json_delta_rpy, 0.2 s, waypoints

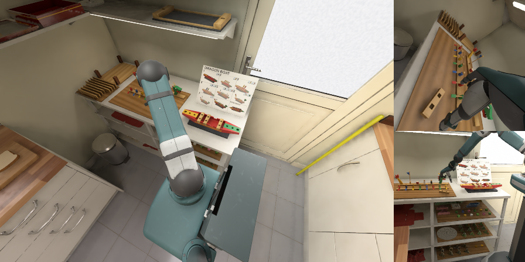R 541 -445 954, -9 -15 -98, 86 -50 0, 67, tips 15 -9 124, 15 102 125, 6 44 74. Base. Head -65 55. Camera -29 107 1670, 24 -52 -82, -91 -42 0

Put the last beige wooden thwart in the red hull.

{"arm": {"position": {"x": 4.5, "y": 1.0, "z": -40.6}, "rotation": {"roll": -0.1, "pitch": -0.1, "yaw": -0.2}, "grip": 0.71, "thumb": {"thumb_x": 0.0, "thumb_y": -3.0, "thumb_z": -1.0}, "index": {"index_x": 1.0, "index_y": 3.0, "index_z": -1.0}, "middle": {"middle_x": 0.0, "middle_y": -0.5, "middle_z": -0.5}}, "base": {"forward": -0.3, "left": 0.0, "turn_left": 0.0}}
